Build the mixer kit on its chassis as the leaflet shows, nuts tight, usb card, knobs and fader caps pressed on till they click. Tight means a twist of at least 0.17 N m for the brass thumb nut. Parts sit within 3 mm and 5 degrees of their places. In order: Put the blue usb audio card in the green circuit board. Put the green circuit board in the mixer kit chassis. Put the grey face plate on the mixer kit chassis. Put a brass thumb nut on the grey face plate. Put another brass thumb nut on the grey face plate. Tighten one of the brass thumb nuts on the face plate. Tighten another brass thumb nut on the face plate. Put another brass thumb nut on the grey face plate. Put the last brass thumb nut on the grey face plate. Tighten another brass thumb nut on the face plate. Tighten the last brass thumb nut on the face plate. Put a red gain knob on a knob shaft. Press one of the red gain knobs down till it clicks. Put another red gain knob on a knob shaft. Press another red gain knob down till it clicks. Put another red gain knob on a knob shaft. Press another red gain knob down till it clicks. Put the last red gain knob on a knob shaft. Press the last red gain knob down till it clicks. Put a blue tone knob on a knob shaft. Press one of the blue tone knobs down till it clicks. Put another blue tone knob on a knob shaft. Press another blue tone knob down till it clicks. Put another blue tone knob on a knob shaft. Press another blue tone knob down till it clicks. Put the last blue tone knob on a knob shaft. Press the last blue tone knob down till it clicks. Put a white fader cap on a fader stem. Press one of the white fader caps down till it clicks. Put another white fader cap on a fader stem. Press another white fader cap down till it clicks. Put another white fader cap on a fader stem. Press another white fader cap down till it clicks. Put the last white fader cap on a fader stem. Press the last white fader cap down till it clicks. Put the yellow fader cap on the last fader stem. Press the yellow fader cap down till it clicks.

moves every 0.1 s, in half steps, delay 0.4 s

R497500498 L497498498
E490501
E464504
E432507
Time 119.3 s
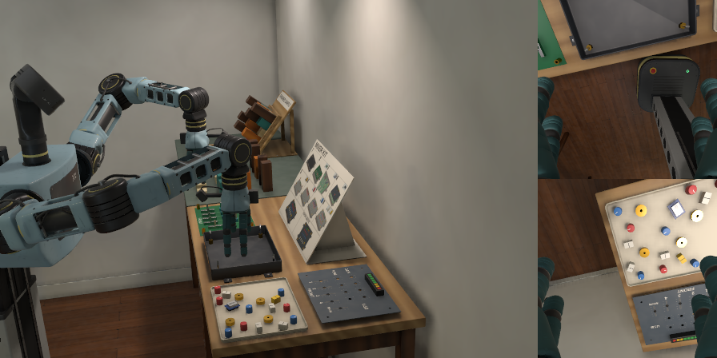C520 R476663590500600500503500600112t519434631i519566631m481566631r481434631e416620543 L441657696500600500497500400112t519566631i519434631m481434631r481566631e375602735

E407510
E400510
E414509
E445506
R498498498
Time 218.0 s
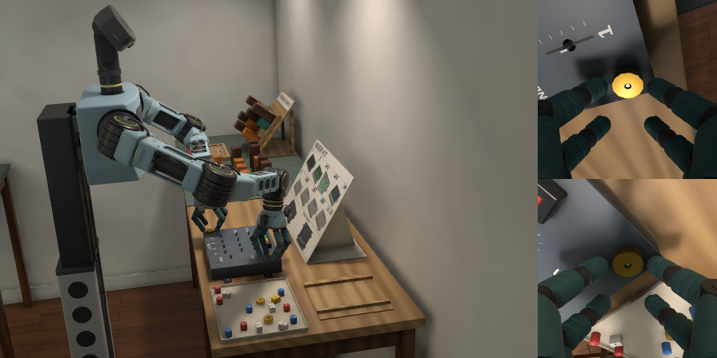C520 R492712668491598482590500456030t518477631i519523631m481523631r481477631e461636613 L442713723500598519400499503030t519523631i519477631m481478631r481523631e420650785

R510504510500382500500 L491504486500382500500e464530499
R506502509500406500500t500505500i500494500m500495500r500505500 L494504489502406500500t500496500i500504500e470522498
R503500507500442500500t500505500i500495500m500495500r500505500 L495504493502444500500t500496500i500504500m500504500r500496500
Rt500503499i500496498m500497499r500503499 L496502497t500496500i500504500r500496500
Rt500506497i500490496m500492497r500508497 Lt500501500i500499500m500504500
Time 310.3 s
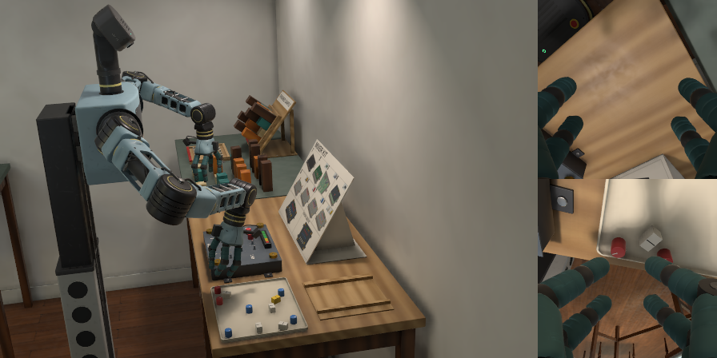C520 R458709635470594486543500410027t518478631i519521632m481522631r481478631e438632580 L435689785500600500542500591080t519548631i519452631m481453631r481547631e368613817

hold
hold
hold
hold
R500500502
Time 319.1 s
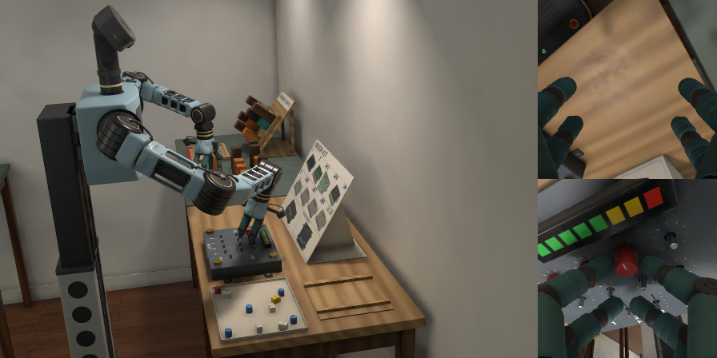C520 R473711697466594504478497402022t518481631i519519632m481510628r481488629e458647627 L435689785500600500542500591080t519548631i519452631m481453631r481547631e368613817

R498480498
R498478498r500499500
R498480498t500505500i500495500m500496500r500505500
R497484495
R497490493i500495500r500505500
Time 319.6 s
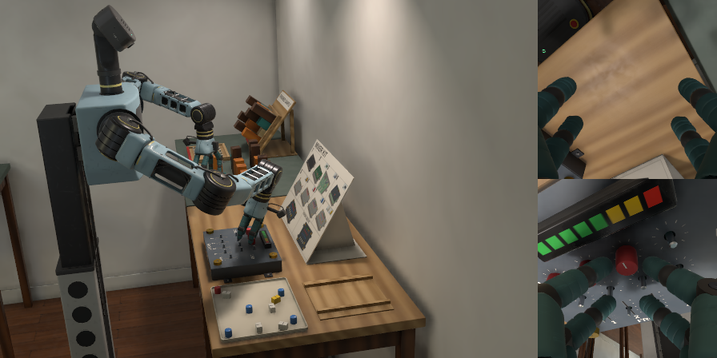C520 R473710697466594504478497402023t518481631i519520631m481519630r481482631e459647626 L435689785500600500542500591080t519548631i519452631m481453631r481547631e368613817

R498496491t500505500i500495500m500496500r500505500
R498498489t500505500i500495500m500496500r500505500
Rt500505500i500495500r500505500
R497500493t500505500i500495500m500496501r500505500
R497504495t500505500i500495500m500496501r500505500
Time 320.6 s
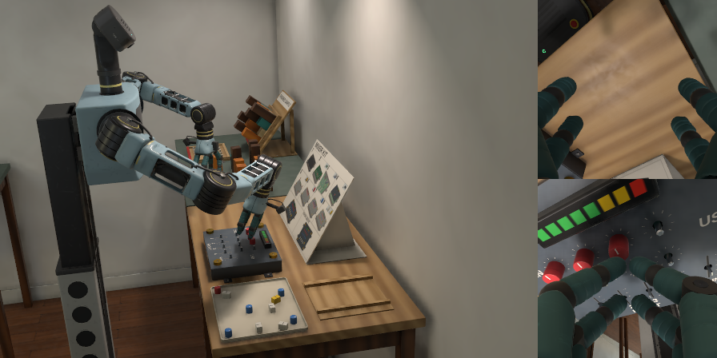C520 R473707695466594504478497402000t518492631i519509631m481511631r481493631e459646624 L435689785500600500542500591080t519548631i519452631m481453631r481547631e368613817

Rt500510496i500482491m500483492r500517491
hold
Rt501508496i500483491m500484492
Ri500484491m500485492r500515491
Rt501507496
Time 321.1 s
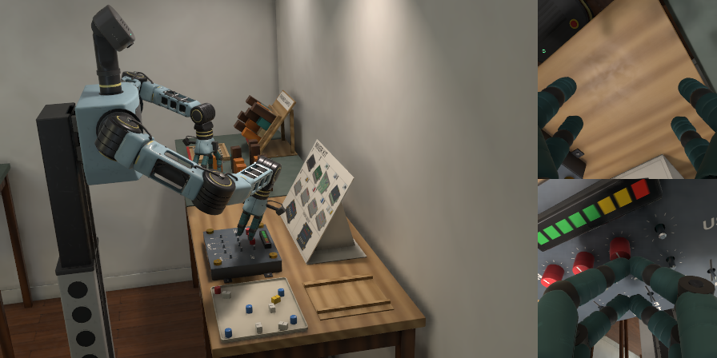C520 R473708695466594505478497402000t518496630i519507632m481507631r481496631e459646624 L435689785500600500542500591080t519548631i519452631m481453631r481547631e368613817

R497508493m500486492r500514492
R499500496t500506497i500486492
R500490492m500487492r500513492
R494484480500494502500t500503498i500492495m500492495r500508495
R484482460500486500500t500499500i500499499m500499499r500501499
R470488427500472500500m500499499r500501499
R458494394502460500500t500499500i500499499m500499499r500501499
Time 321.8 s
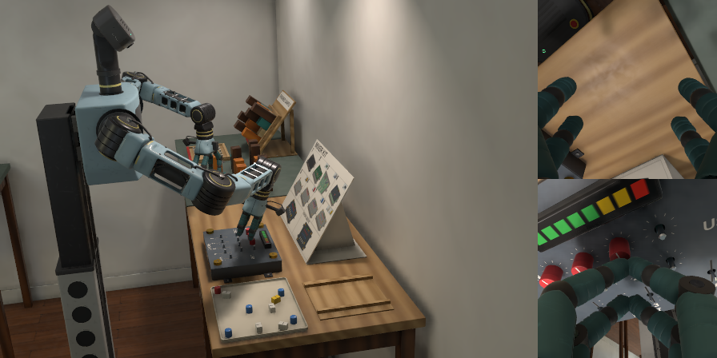C520 R473708695466594505478497402000t518495629i519506630m481507630r481496630e459646624 L435690785500600500542500591080t519548631i519452631m481453631r481547631e369613817

R451498370502450502500t500495501i500503500m500503500r500496500
R447500357502446502500t500488501i500511501m500510501r500488501
R446504354502444502500t500485501i500515501m500514501r500483501
R446508354502444502500t500489501i500512501r500487501
R448526361500446502500t500495500i500506500m500506500
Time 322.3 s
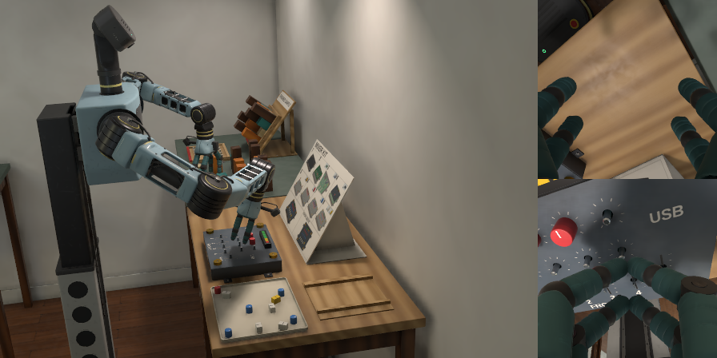C520 R468706681467594499497498400000t518493629i519507630m481508630r481494630e457645613 L435689785500600500542500591080t519548631i519452631m481453631r481547631e368613817

R454538374500452502500t501500500r500498500
R464542403499462504500t500501500m500499500
R476534436500474502500i500499500r500501500
R486520467t500501500
R495508487
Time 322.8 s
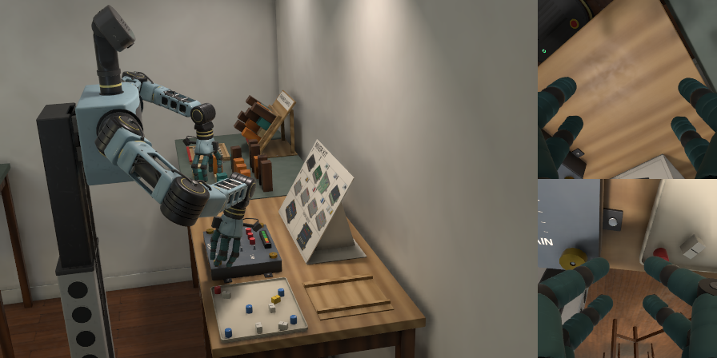C520 R456709648470594487539499408027t518478631i519521631m481522631r481479631e446638589 L435689785500600500542500591080t519548631i519452631m481453631r481547631e368613817

Ri500499500m500499500r500501500
hold
Rt500501500i500499500m500499500r500501500
hold
hold
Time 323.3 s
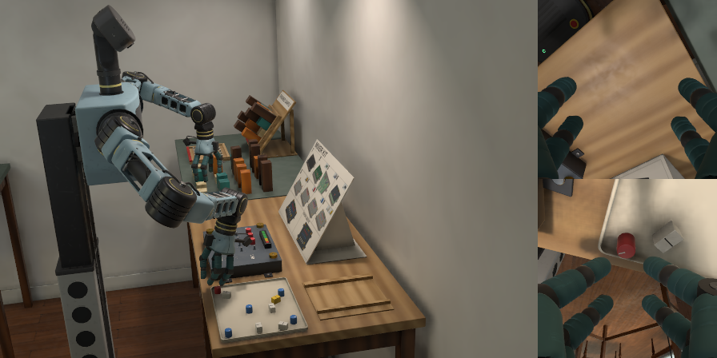C520 R452714637471594482552500415025t519480631i519520631m481521631r481479631e439635582 L435689785500600500542500591080t519548631i519452631m481453631r481547631e368613817

hold
R498500502
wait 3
R496504497
R495510495
R493516495500502500500
R493522496
R495522497
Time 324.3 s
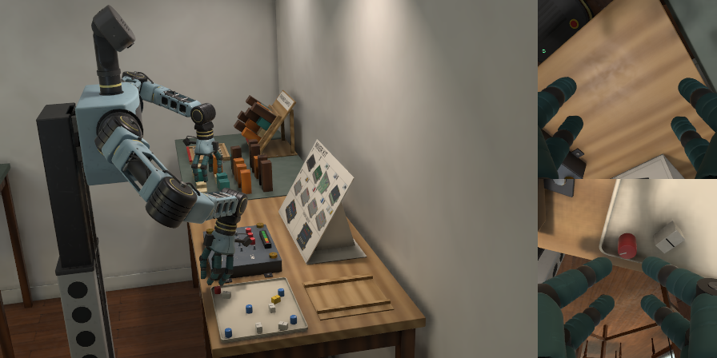C520 R452714637471594482552500415023t519481631i519519631m481520631r481480631e440635582 L435689785500600500542500591080t519548631i519452631m481453631r481547631e368613817

R498520498
R498514500
R498508500t500504500i500495500m500496500r500505500
hold
Rt500504500i500495500m500496500r500505500
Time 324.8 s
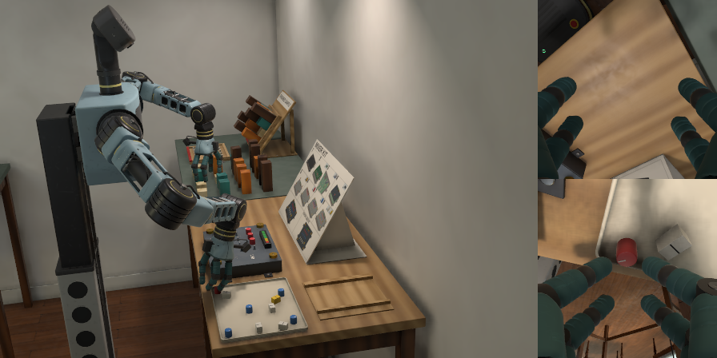C520 R451719637471594482552500414023t519481631i519519631m481520631r481480631e439636582 L435689785500600500542500591080t519548631i519452631m481453631r481547631e368613817

Rt500504500i500496500m500496500r500504500
Rt500501500i500498499m500498500r500502499
Rt500504498i500492497m500493497r500508497
Rt500508497i500486494m500488495r500513495
Rt500509496i500484493m500487494r500514494
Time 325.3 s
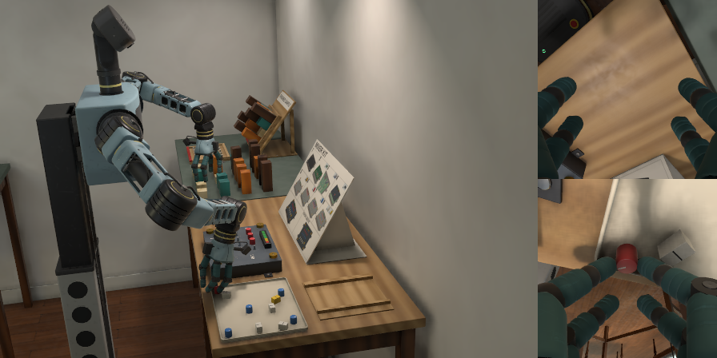C520 R451720637471594482552500414015t519484631i519515631m481516631r481485631e439637583 L435689785500600500542500591080t519548631i519452631m481453631r481547631e368613817

Rt500510496i500484493m500490495
R498500500m500492497
hold
hold
R498498500
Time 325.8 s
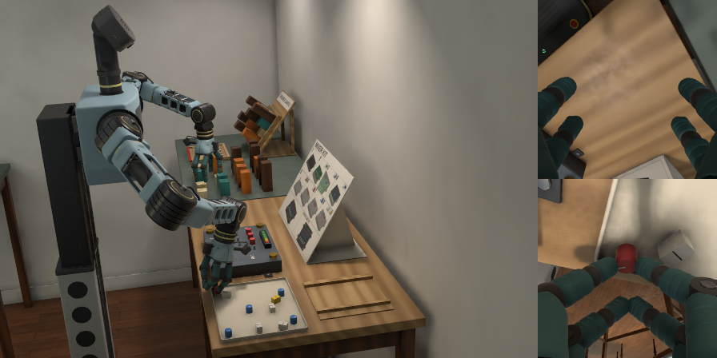C520 R451720637471594482552500414011t519486630i519513630m481507628r481495628e439637583 L435689785500600500542500591080t519548631i519452631m481453631r481547631e368613817

R500488500500502500500
R501472504500508500500
R507446518500522500500
R511428535500540500500
R522430555500562500500
R529444571500582500500
R536466585502596502500
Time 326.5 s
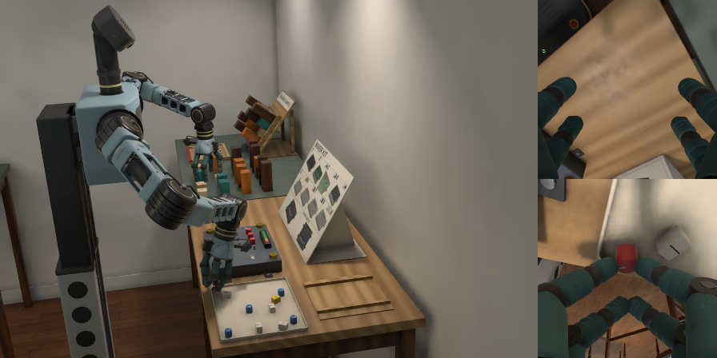C520 R452717637470594483549500413011t519486630i519513630m481507628r481495628e439636582 L435689785500600500542500591080t519548631i519452631m481453631r481547631e368613817

R539484589502604502500
R543494592502606500500
R543498590500608498500
R545498591500608498500
R547500591502608498500
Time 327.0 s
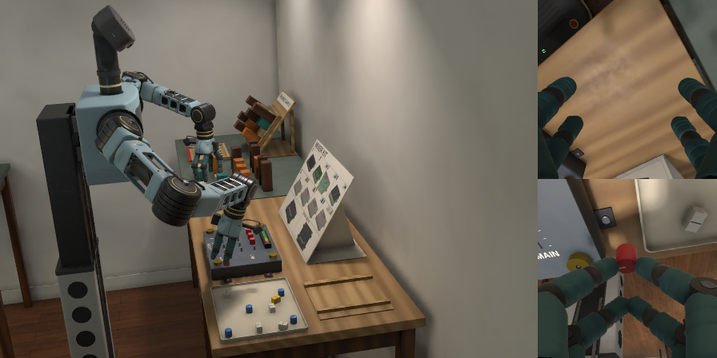C520 R458705653466594502493500400011t519486630i519513630m481507628r481495628e442635584 L435689785500600500542500591080t519548631i519452631m481453631r481547631e368613817

R550500588502608498500
R550500586502606498500e517522538
R546500577502596498500
R538500565502582498500
R527498546500560498500
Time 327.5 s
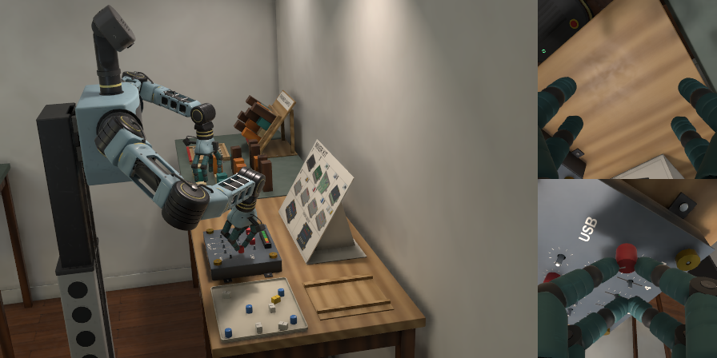C520 R469704674479594526421499439011t519486630i519513630m481507628r481495628e446641591 L435689785500600500542500591080t519548631i519452631m481453631r481547631e368613817

R519498528500540498500
R509500514500522498500
R501500504
hold
hold
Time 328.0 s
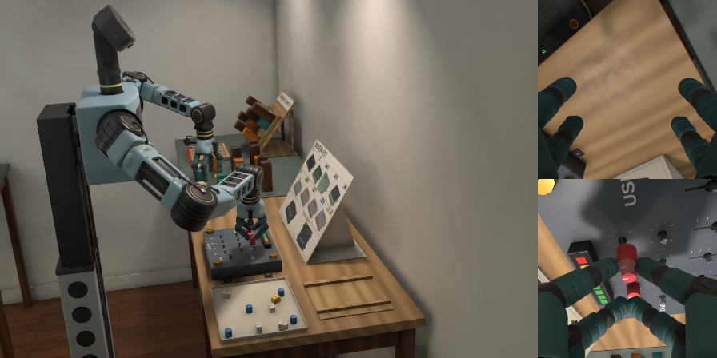C520 R479704689499594534400499500011t519486630i519513630m481507628r481495628e449646600 L435689785500600500542500591080t519548631i519452631m481453631r481547631e368613817

hold
R498500498
R498504498
R498508498500498500500
R498512498500496500500
R498512500
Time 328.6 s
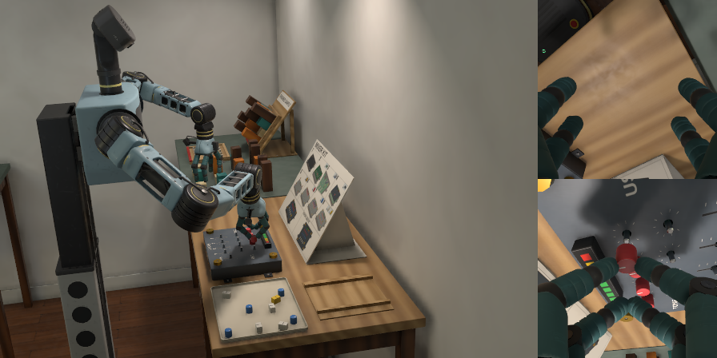C520 R479704691502594534400500506011t519486630i519513630m481507628r481495628e450647601 L435689785500600500542500591080t519548631i519452631m481453631r481547631e368613817

R498510500
R498510500500498500500
R498510498
R498510498
R498512498
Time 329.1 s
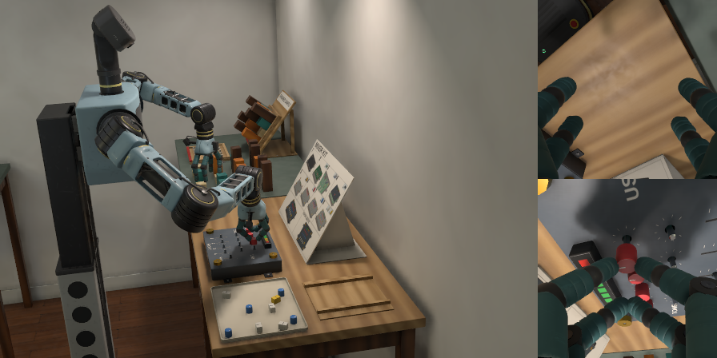C520 R479707691501594534400499504011t519486630i519513630m481507628r481495628e449648601 L435689785500600500542500591080t519548631i519452631m481453631r481547631e368613817

R498512498
R498510498
hold
hold
hold
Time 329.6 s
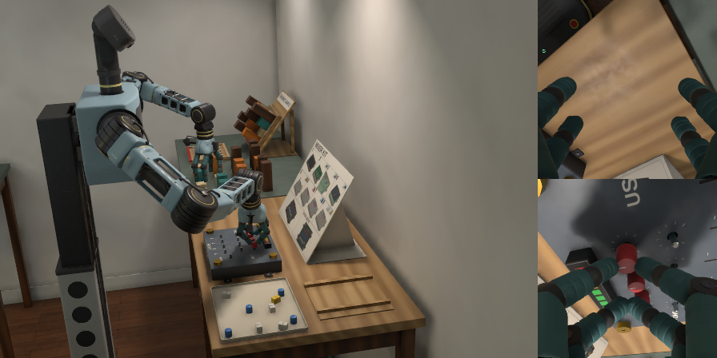C520 R479709691501594534400499504011t519486630i519513630m481507628r481495628e449648602 L435689785500600500542500591080t519548631i519452631m481453631r481547631e368613817

Rt500507498i500488496m500494498r500506498
R498500500t500502499i500496499m500498499r500502499
Rt500499500i500501500m500501500r500499500
Rt500497500i500503500m500503500r500497500
Rt500496500i500504500m500504500r500496500
R498500498
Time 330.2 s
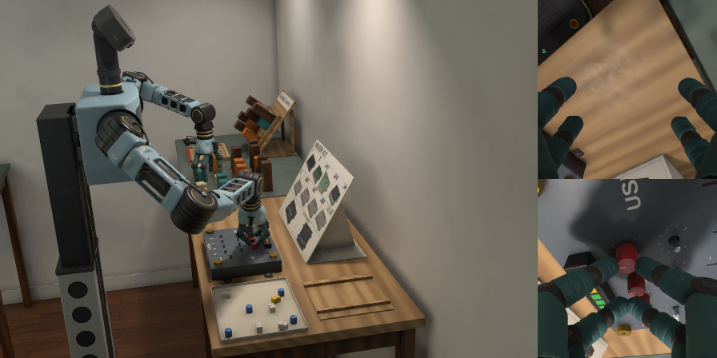C520 R479710691501594534400499504012t519486630i519514631m481507628r481494628e449649602 L435689785500600500542500591080t519548631i519452631m481453631r481547631e368613817

Rt500499500m500506501r500493501
Rt500499501i500502500m500507502r500492502
Rm500507502r500492502
Rm500505502
R498496498m500504501r500496501
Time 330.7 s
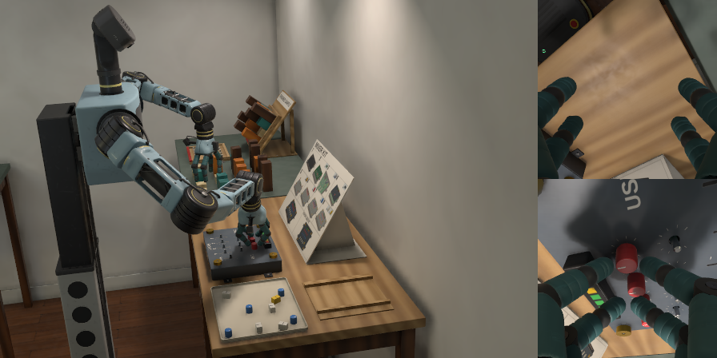C520 R479711691501594534400499504020t519481630i519518631m481511628r481490628e449649602 L435689785500600500542500591080t519548631i519452631m481453631r481547631e368613817

R498490498
R498484498
R498482498
R498482498t500505500i500495500m500495500r500504500
R500486498m500495500
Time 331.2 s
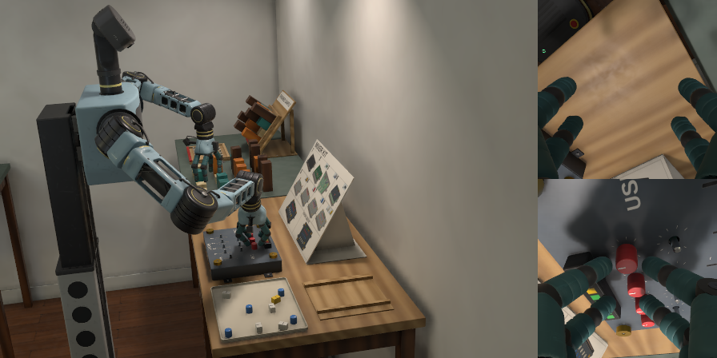C520 R479710691501594534400499504022t519481631i519519631m481519631r481482631e449649602 L435689785500600500542500591080t519548631i519452631m481453631r481547631e368613817

R504490499t500505500i500495500r500504500
R507496497t500505500i500495500m500495500r500504500
R507498497t500505500i500495500m500495500r500504500
Rt500505500i500495500r500504500
R502500498t500506500i500495500m500495500r500504500
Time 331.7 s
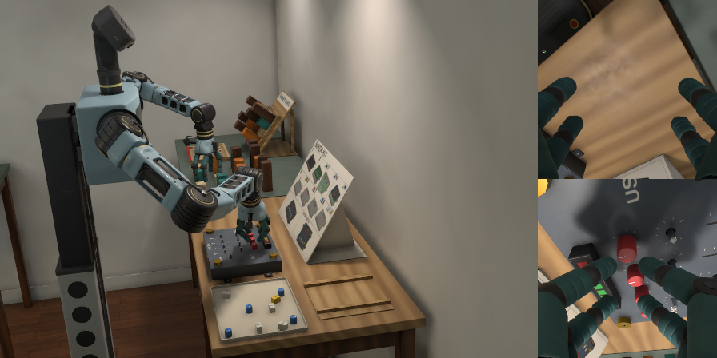C520 R479707691501594534400499504015t519485631i519516631m481516631r481484631e449648602 L435689785500600500542500591080t519548631i519452631m481453631r481547631e368613817

R500504498t500505500i500495500m500495500r500504500
R500506498t500504500i500495500m500495500r500504500
R498510498i500496500m500495500r500504500
R496512499r500504500
R496514499t500503499i500497499m500499500r500501500
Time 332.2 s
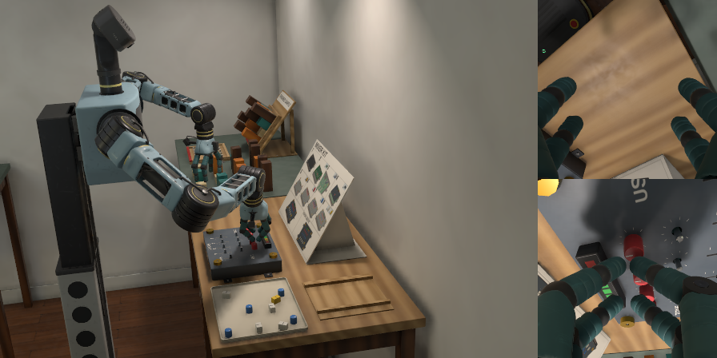C520 R481707690501594534400499504000t519493631i519509631m481510631r481489631e450647602 L435689785500600500542500591080t519548631i519452631m481453631r481547631e368613817

R498516500t500506498i500494498m500495498r500505498
R500516498m500495497
hold
Rt500505498m500495498
hold
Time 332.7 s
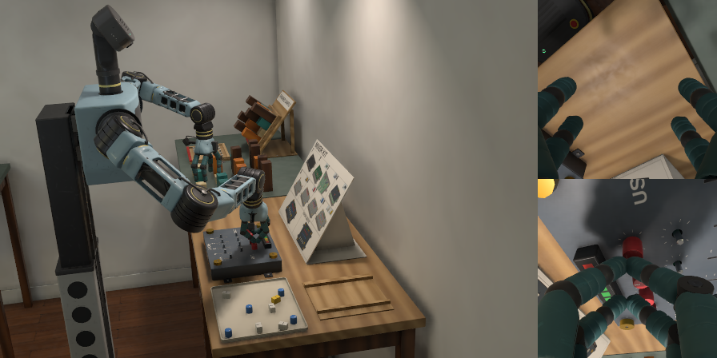C520 R481708691501594534400500504000t519493632i519506631m481506632r481492631e450648602 L435689785500600500542500591080t519548631i519452631m481453631r481547631e368613817

Ri500496498
R500512498t500504498
R500504498
R503494495i500496499m500496498
R507486483502504498500t500503498i500497499r500504498
R511484464502508498500
R518486430502516500500
R528494400500522500500
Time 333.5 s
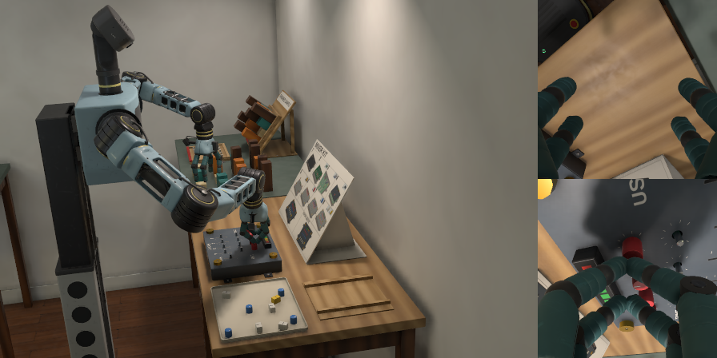C520 R481708691500594533400499504000t519494632i519506630m481505631r481493631e450648603 L435689785500600500542500591080t519548631i519452631m481453631r481547631e369613817

R539498377500528500500t500498499i500501499m500501499r500500499
R544500364500530500500t500489500i500510500m500509500r500492500
R546504360500532500500t500484500i500515501m500514500r500487500
R546510360500532498500m500513500
R543526366498532498500t500493500
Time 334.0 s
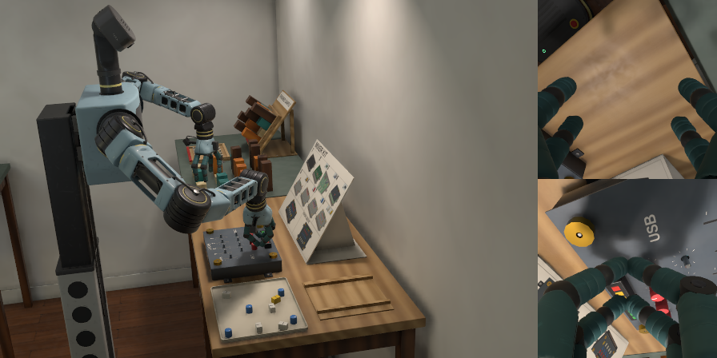C520 R485706677504594534401499515000t519494631i519507630m481505631r481492631e446645594 L435689785500600500542500591080t519548631i519452631m481453631r481547631e368613817

R539542375498528500500t500498500i500503500m500504500
R529546404498522500500
R519538435500514500500t500501500
R509520467498508498500i500499500
R502508488
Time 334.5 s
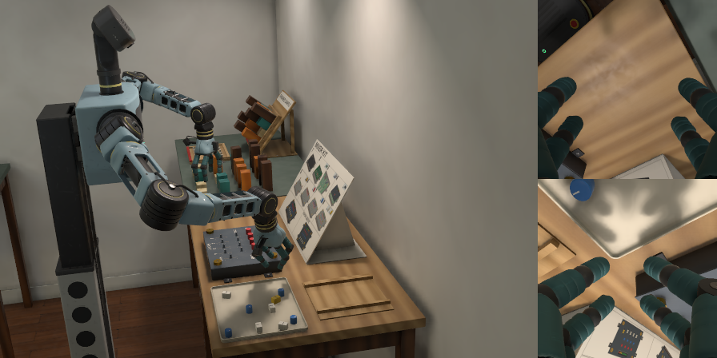C520 R496709646513594532408500539027t519478631i519521631m481519631r481480631e436636579 L435689785500600500542500591080t519548631i519452631m481453631r481547631e368613817

Rt500501500
R498500500500500500500
hold
hold
R499502504500502500500
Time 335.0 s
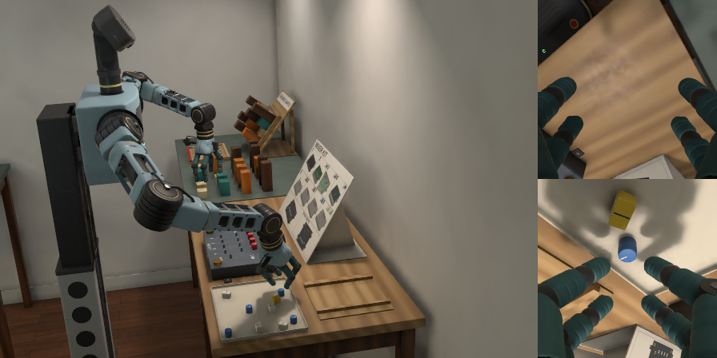C520 R500715635516594530412500547026t519479631i519521631m481520631r481479631e433635577 L435689785500600500542500591080t519548631i519452631m481453631r481547631e368613817

R501508506500504500500
R503516507500504500500
R503522507500504500500e510508510
R501522504
R500518502
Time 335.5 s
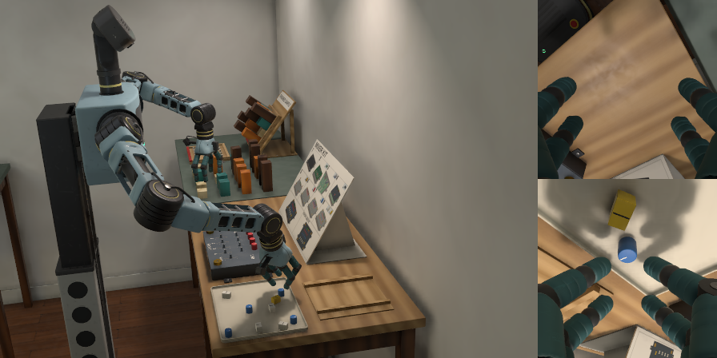C520 R500716635516594530412500547025t519480631i519521631m481520631r481479631e433635577 L435689785500600500542500591080t519548631i519452631m481453631r481547631e368613817

R498512500
R498508500t500505500i500495500m500496500r500504500
hold
Ri500495500m500496500r500504500
Rt500505500i500495500m500496500r500504500
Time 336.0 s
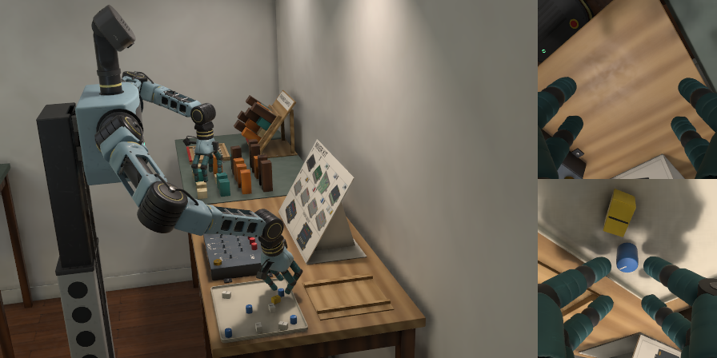C520 R501720636517594530413500549025t519480631i519521631m481520631r481479631e435637579 L435689785500600500542500591080t519548631i519452631m481453631r481547631e368613817

Ri500498500m500496500r500504500
Rt500499500i500501500m500496500r500504500
Rt500503499i500493498m500496499r500504499
Rt500507497i500486495m500491496r500509496
Rt500511496i500482493m500487494r500513494
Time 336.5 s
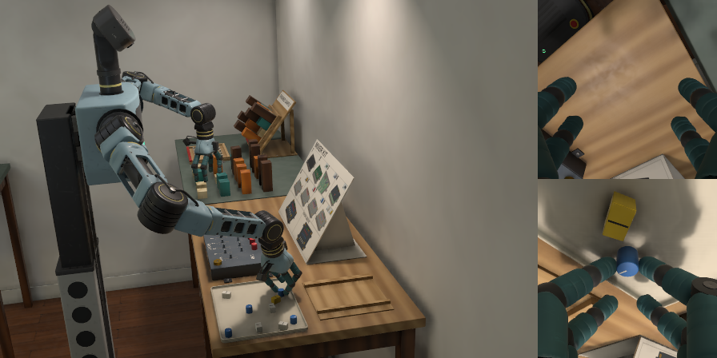C520 R501721636517594530413500549015t519485631i519516631m481515631r481484631e435637580 L435689785500600500542500591080t519548631i519452631m481453631r481547631e368613817

hold
Rt500512496i500483493r500508497
Rm500493497
R498498500
R496486501
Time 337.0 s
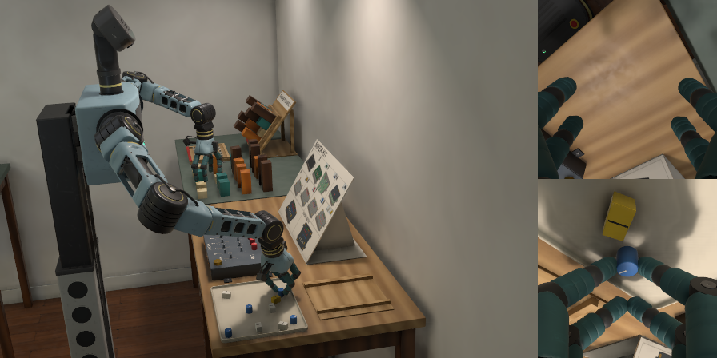C520 R501721636517594530413500549012t519486631i519514631m481506628r481494628e435637580 L435689785500600500542500591080t519548631i519452631m481453631r481547631e368613817

R494468509
R484440529500498500500
R473422556500496500500
R460428588500494500500
R449448612500492500500
R444470625500490500500
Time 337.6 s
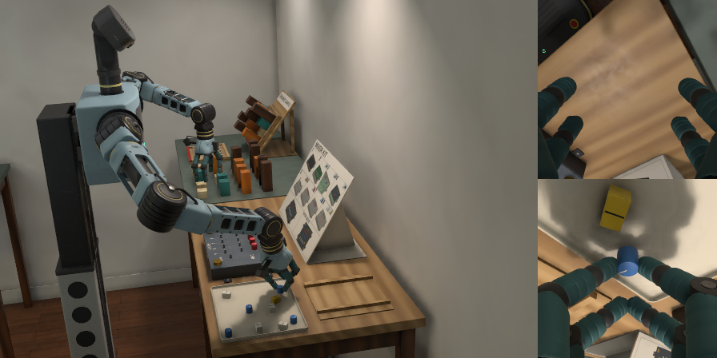C520 R501718637517594530413500549012t519487631i519515631m481506628r481494628e435636579 L435689785500600500542500591080t519548631i519452631m481453631r481547631e368613817

R441488629500490500500
R441496629502492500500
R439498629502492500500
R439498629502490500500e540546577
R440498629502490500500
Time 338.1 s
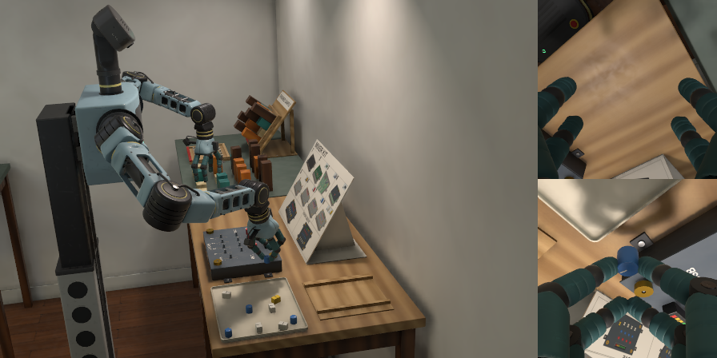C520 R491705659515594530410501544012t519487631i519515631m481506628r481494628e437637581 L435689785500600500542500591080t519548631i519452631m481453631r481547631e368613817

R440498629502490500500
R441498629502492500500
R443498621500492500500
R447498610500492500500
R459498582
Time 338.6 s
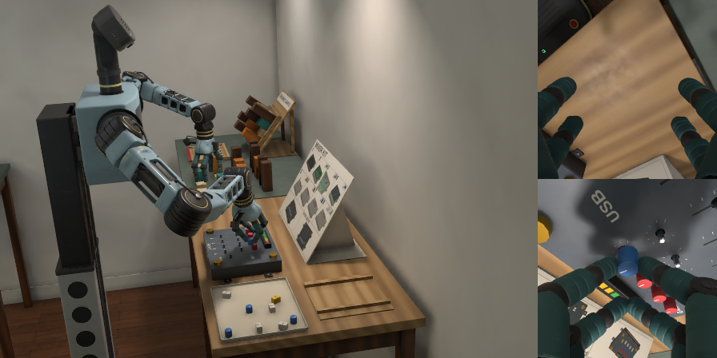C520 R477705689513594532407500538012t519487631i519515631m481506628r481494628e446648597 L435689785500600500542500591080t519548631i519452631m481453631r481547631e368613817

R473498554502496498500
R487498526
hold
hold
hold
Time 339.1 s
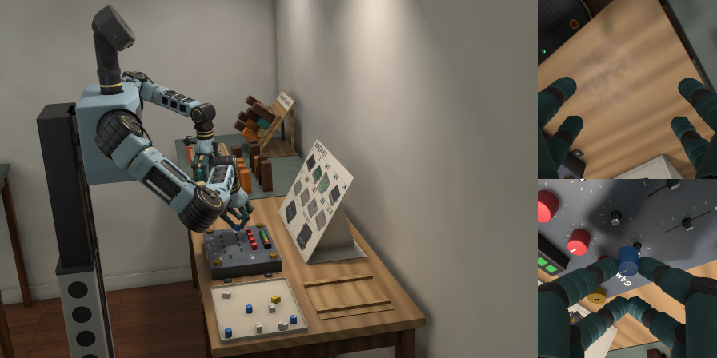C520 R466705714511594532405500532012t519487631i519515631m481506628r481494628e450656620 L435690785500600500542500591080t519548631i519452631m481453631r481547631e368613817

R498498498
hold
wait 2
R499498496
hold
hold
